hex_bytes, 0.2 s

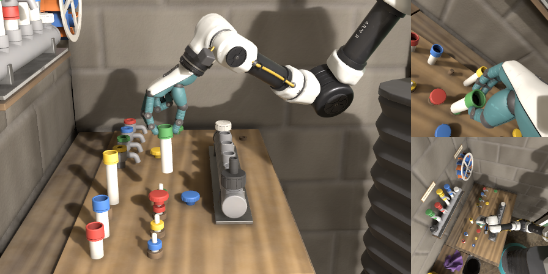R -86 349 1058, -1 100 0, -100 -1 0, 25, tips 15 27 124, 24 68 126, 6 67 126, -10 43 56, -22 42 51. Base. Camera 552, 0 33 94, 100 0 0

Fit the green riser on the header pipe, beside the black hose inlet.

75E60C78D8057F499CE55800800800800800800800800800800800800800800800800800800
